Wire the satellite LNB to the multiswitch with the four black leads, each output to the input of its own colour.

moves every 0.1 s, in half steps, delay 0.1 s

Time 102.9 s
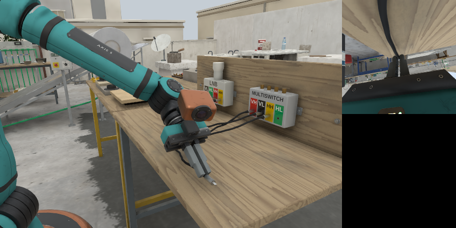C517 R517568364537563431588500548006

R543446545510460506500
R546470548510458506500
R547486549509456509500
R547492549508456507500
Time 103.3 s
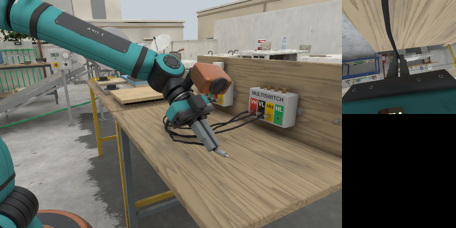C517 R524559372549568445574501567006

R546496550508454507500
R547496552506454506500
R547496552505454504500
R547496552504454503500
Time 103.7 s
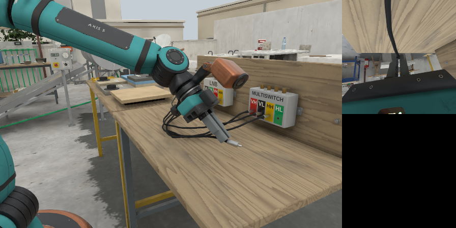C517 R533558381558573463552501585006

R547496552503454501500
R548494551501454497500
R547496552501454497500
R547498552500454496500
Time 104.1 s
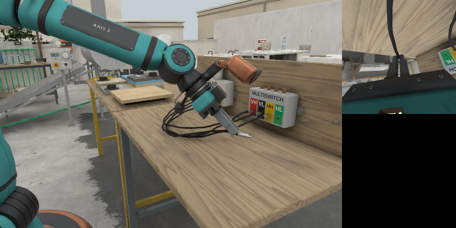C517 R542558391565573481526501596006

R547496552499454494500
R546494550500454491500
R544496551501456490500
R543498550503456489500
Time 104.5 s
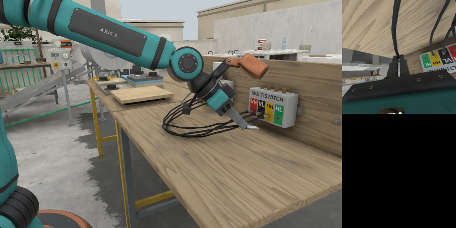C517 R550557400571571500498501600006

R544498551503458489500
R552498554504458486500
R561504558504458486500
R571514555505464488500
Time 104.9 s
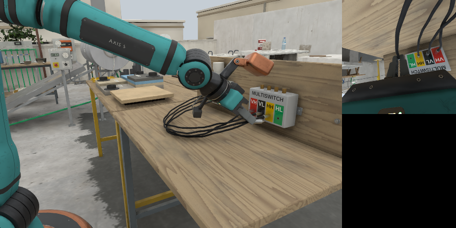C517 R559557410573566520472501596006

R576522552505474493500
R560522538504486495500
R536512524
R514502508
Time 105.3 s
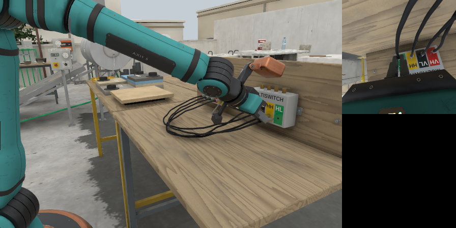C517 R571561418571562532459500591006

R504498503
hold
hold
hold
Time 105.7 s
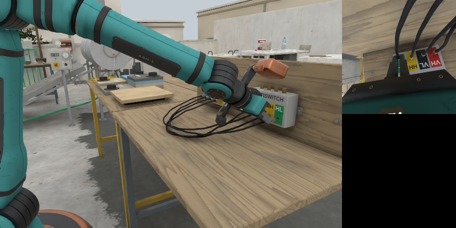C517 R573561419572562533459500591006

hold
hold
R499498498
hold
hold
R497496499
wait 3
R501496502500498500500
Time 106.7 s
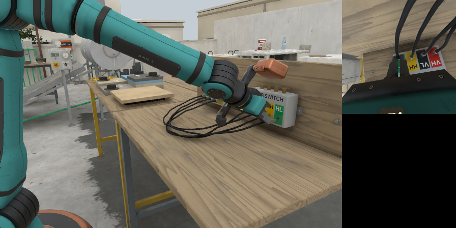C517 R573561418572562533459500591006

R504496503500496500500
R507496505500496500500
R510496506
R510496506500498500500
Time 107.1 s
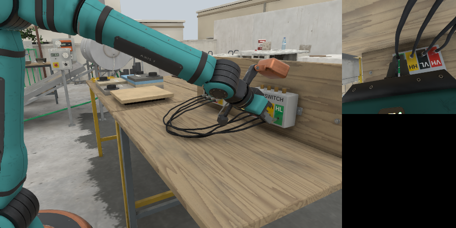C517 R574561419571562534457500590006

R510498506
R510498506
R513498507
R515498508
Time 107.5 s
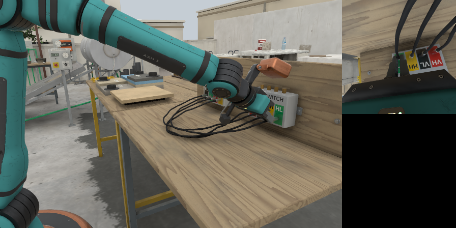C517 R575561420570562534456500590006

R516498509
R516498509
hold
hold
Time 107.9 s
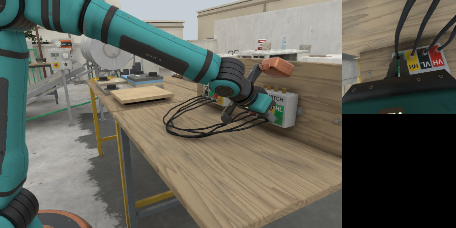C517 R577561420570563534456500590006

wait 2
R502498504
R496498500
R493498499
hold
